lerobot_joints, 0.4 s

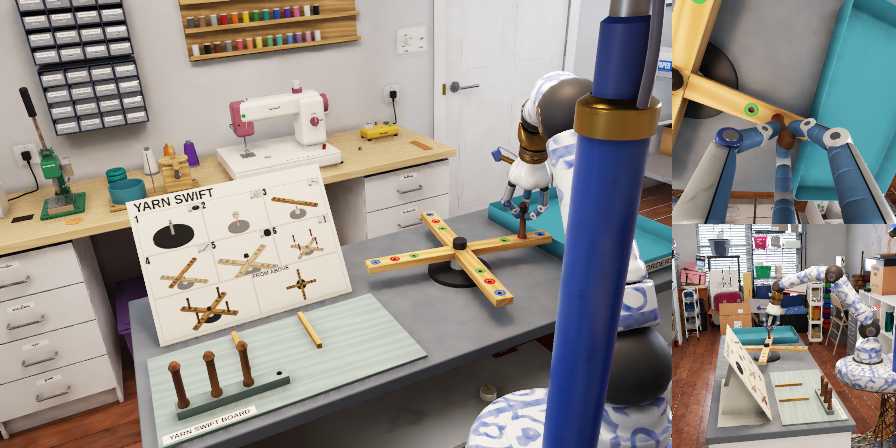R joints 0 28 -22 84 13 55 68, 602 -155 128, 25 -7 -97, -6 -100 6, 10, tips 0 -13 146, 12 6 146, -10 5 146. Torso joints 466. Base. Camera -421 426 641, 90 -13 -42, -18 -98 -8
{"j1.pos": 0.5, "j2.pos": 27.9, "j3.pos": -22.1, "j4.pos": 84.1, "j5.pos": 13.5, "j6.pos": 55.2, "j7.pos": 68.1, "grip.pos": 7, "thumb_x.pos": 0.0, "thumb_y.pos": -13.4, "thumb_z.pos": 145.9, "index_x.pos": 12.1, "index_y.pos": 6.4, "index_z.pos": 145.5, "middle_x.pos": -9.9, "middle_y.pos": 5.3, "middle_z.pos": 145.7, "t1.pos": 465.8, "forward.pos": 0.0, "left.pos": 0.0, "turn_left.pos": 0.0}

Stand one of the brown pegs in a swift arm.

{"j1.pos": 0.9, "j2.pos": 32.0, "j3.pos": -21.6, "j4.pos": 77.6, "j5.pos": 14.1, "j6.pos": 57.6, "j7.pos": 69.2, "grip.pos": 0, "thumb_x.pos": 0.0, "thumb_y.pos": -5.0, "thumb_z.pos": 141.7, "index_x.pos": 4.6, "index_y.pos": 1.4, "index_z.pos": 141.4, "middle_x.pos": -0.8, "middle_y.pos": -2.5, "middle_z.pos": 139.7, "t1.pos": 465.8, "forward.pos": -0.1, "left.pos": -0.1, "turn_left.pos": 0.0}
